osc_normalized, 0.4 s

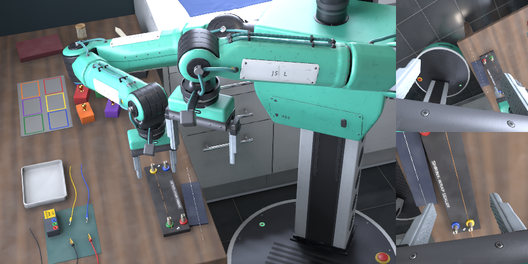R 388 -325 105, -1 0 -100, 58 -82 0, 74. L 568 -109 382, 0 0 -100, 0 -100 0, 110. Camera 1420 292 1194, -70 -34 -63, -40 92 -5

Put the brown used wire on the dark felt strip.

[0.014, 0.011, -0.028, -0.009, -0.007, 0.039, -0.35, 0.000, 0.000, 0.000, 0.000, 0.000, 0.000, -1.00]
